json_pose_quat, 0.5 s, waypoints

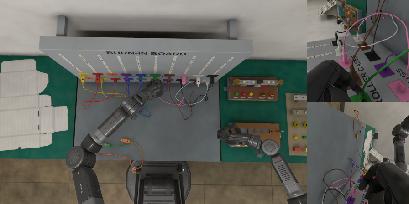R 410 -294 163, 73 34 -59, -43 90 0, 16, tips 17 25 106, 17 69 108, 7 44 74, -10 40 66, -21 39 60. L 627 47 185, 80 -2 -60, 7 100 6, 4, tips 17 -33 124, 16 -59 125, 7 -45 62, -10 -43 56, -22 -41 51. Base. Camera 384 61 1275, 13 -1 -99, 1 -100 1
{"right": {"position": [0.410, -0.294, 0.163], "rotation": [0.443, -0.195, 0.869, 0.098], "gripper": 0.016, "thumb": [0.017, 0.025, 0.106], "index": [0.017, 0.069, 0.108], "middle": [0.007, 0.044, 0.074], "ring": [-0.010, 0.040, 0.066], "little": [-0.021, 0.039, 0.060]}, "left": {"position": [0.627, 0.047, 0.185], "rotation": [0.449, 0.045, 0.893, 0.012], "gripper": 0.004, "thumb": [0.017, -0.033, 0.124], "index": [0.016, -0.059, 0.125], "middle": [0.007, -0.045, 0.062], "ring": [-0.010, -0.043, 0.056], "little": [-0.022, -0.041, 0.051]}, "base": [0.000, 0.000, 0.000]}

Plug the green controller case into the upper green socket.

{"right": {"position": [0.412, -0.294, 0.162], "ring": [-0.010, 0.040, 0.065], "little": [-0.021, 0.039, 0.061]}, "left": {"position": [0.625, 0.047, 0.185], "rotation": [0.449, 0.012, 0.894, -0.009], "gripper": 0.000, "thumb": [0.018, -0.064, 0.110], "index": [0.022, -0.028, 0.109], "little": [-0.021, -0.041, 0.051]}}
